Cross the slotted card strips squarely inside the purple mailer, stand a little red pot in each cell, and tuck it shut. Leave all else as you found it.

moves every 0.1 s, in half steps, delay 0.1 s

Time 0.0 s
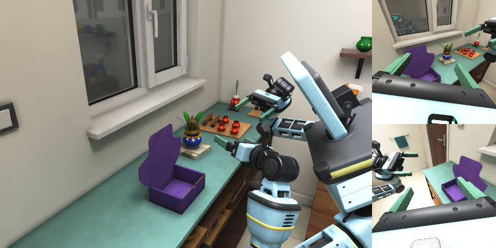C523 R559597494424529442437491577110e606644571 L536602450456507589587528541110e553668370

hold
R500494500e505490503 L500494500e500488490
R502478500e510472508 L502478500e501466475
R504462499e514456509 L502460500500500502500e502448469
R502454500500500502500e514448507 L502454498e502442471
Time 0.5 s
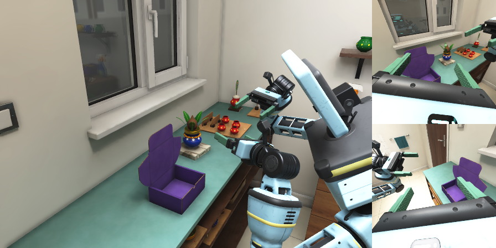C523 R560593494424529442437491577110e607638573 L537597450455507589587529541110e553661366

R498458500e511454506 L500460500e504448477
R498470500e513464504 L498470500e508458480
R498488500500500498500e511482504 L498488500500500498500e509476484
L498500500e504494491
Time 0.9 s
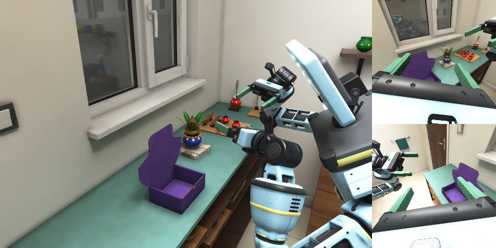C523 R559586494424529442437491577110e610630574 L537591450455507589587528541110e554652362

Le500500498
hold
hold
E499500
E484501
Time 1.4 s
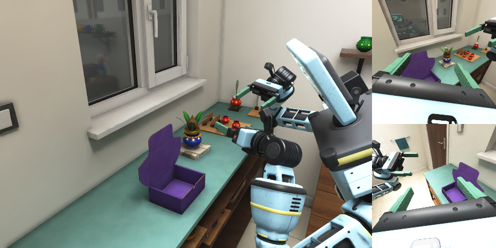C523 R559586494424529442437491577110e610630574 L536591450456507589587528541110e554652361

E456504
E422507
E395509
E383509
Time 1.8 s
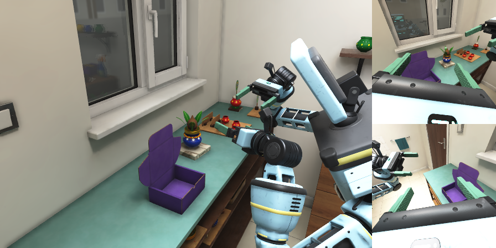C523 R559586494424529442437491577110e610630574 L536591450456507589587528541110e554652361

E391509
E415507
hold
hold
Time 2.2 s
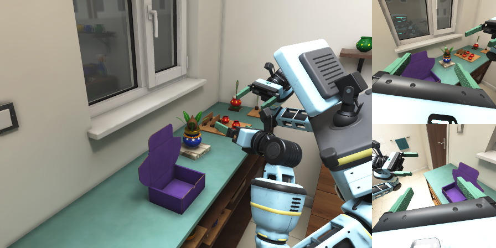C523 R559586494424529442437491577110e610630574 L536591450456507589587528541110e554652361

hold
hold
hold
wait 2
R498500509500504500500 L493506492497502498500
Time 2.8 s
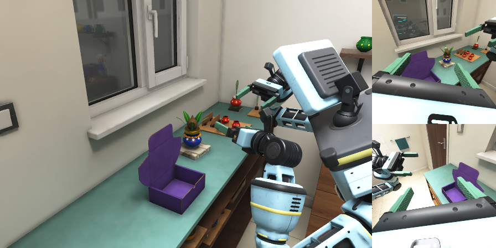C523 R559586494424529442437491577110e610630574 L536591450456507589587528541110e554652361

R495502519501510498500 L487514482492504494460
R494506533502518494500 L476526466485506490460
R493508548503524493500 L467538451477508487460
R491510559503530493500 L460544438472510483460
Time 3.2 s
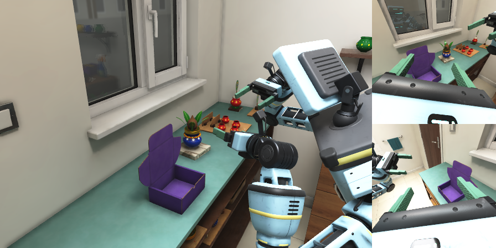C523 R558587501419533452447492584110e613628576 L532596443460520590590526534080e557650353

R490512567505534491500 L455548431471510482464
R492512568503534490500 L454550430471510482500
R492512568503536490500 L452550429469512481500
R495514567502536488500 L452552426469512481500
